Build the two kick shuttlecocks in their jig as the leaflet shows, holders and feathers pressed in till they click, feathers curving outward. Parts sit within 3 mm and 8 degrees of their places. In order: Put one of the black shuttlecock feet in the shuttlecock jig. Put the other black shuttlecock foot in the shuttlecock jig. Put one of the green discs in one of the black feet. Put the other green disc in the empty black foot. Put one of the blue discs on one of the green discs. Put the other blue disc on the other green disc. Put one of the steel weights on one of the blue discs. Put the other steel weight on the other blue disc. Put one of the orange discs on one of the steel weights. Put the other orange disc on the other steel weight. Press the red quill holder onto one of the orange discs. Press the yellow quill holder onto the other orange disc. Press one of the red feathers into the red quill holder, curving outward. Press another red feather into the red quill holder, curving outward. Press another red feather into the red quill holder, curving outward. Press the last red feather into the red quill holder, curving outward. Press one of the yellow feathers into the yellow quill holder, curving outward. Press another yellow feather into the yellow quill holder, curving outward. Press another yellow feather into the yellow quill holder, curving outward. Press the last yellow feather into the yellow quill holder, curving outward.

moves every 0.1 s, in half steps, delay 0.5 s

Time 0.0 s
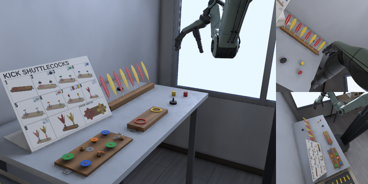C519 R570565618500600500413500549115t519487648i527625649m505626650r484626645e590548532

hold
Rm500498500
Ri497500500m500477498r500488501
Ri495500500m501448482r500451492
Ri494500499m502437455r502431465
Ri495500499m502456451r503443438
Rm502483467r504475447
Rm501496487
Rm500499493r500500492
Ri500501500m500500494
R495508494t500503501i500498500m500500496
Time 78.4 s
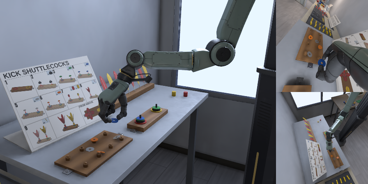C519 R477617498499600500423499437013t522533629i523577630m508553579r486550571e583552521

R565486571
R566488573500496497500
R565488571502494499500
R563486568502494499500
R557490560
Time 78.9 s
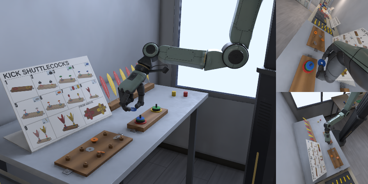C519 R496613518499600500426499433013t522533629i523577630m508553578r486551569e599555523

R544496549500496497500
R529508533
R513518518
R506518508
hold
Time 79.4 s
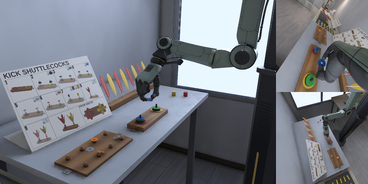C519 R514609537499600499429499430013t522533629i523577630m508553578r486551569e608556521

R500500500502500499500
hold
hold
R498506501498500494500
R500512503494500489500
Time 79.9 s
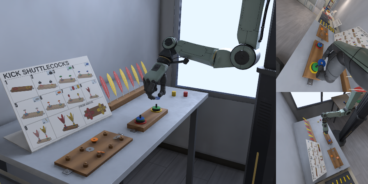C519 R521611545500600499430499429013t522533629i523577630m508553578r486551569e608556521

R500516503492500486500
R498520501492500486500
R498520501493500490500
R500520500496500495500
R500518500499500498500
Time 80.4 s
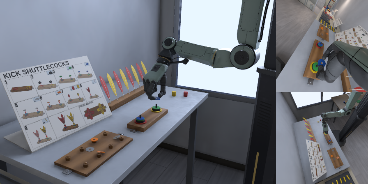C519 R521612545502600499430501428013t522533629i523577630m508553578r486551569e608556522

R500518500
R501520502
R502522499
R500514500
hold
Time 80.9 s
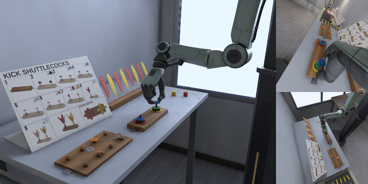C519 R521617546512599493430503428013t522533629i523577630m508553578r486551569e602555526

hold
hold
Ri500498500
Rt500501500i500499500
Rt500499500i500500499
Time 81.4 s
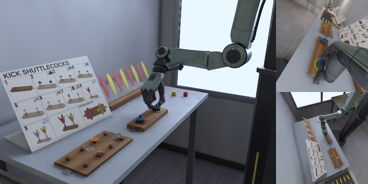C519 R521622545512599493430503428013t522533629i523577630m508553578r486551569e602555526

Ri500501499
Rt500498500
Rt500498500i500502500
Rt500497500i499503500
Rt500494500i499507500m500499503r500499503
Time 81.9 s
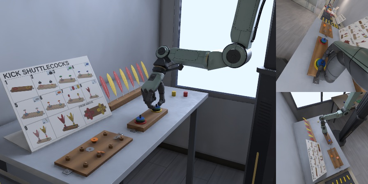C519 R521622546512599493430503428013t522533629i523578631m508553578r486551569e602555526

Rt500493500i499508501m500499507r500499506
Rt500496500m500500507r500498507
Ri500503500m500500507r500499506
Rm500500505r500499504
Rr500500503
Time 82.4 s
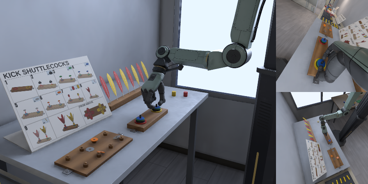C519 R521622546512599493430503428018t522530629i523580630m508553578r486551569e602555526

hold
R500496500
R498482497
R493468490
R472470469498498497500
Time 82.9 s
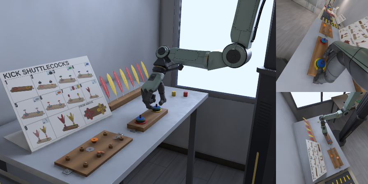C519 R521622546512599493430503428027t522524629i522588630m508552588r487548578e602555526

R451482444495494494500
R438492429495494494500
R430498422495494494500
R429498421494494495500
R432498418494494495500
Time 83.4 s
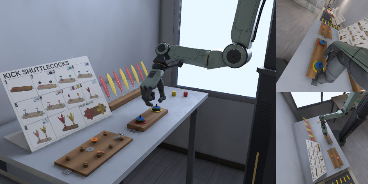C519 R519617542513599492431504428027t522524629i522588630m508552589r487548580e601555526

R435498416494492495500
R438500414492492496500
R443500410492494496500
R449498408492494493500
R453498406492492493500
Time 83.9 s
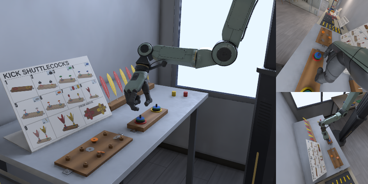C519 R503615523520597490435505424027t522524629i522588630m508552589r487548580e590553528

R455500406494492495500
R461504417494494495500
R470510433495496496500
R482520459496498498500
R491526482
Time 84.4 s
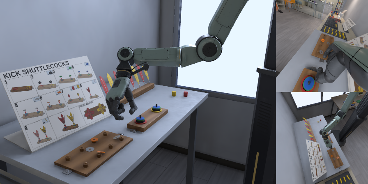C519 R487615498528595486442505419027t522524629i522588630m508552589r487548580e571548525

R496518495498500501500
hold
hold
hold
R502518499t500502500i500498500
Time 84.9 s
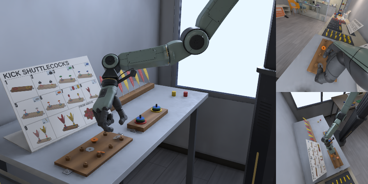C519 R479619480534593484446505416027t522524629i522588630m508552589r487548580e554539519

R502534499503498500500t500502499
R500538500t500504499i500496499m500500497r500500497
R500532500t500501500i500499500m500500501r500500501
R500520500r500500501
Rm500500502
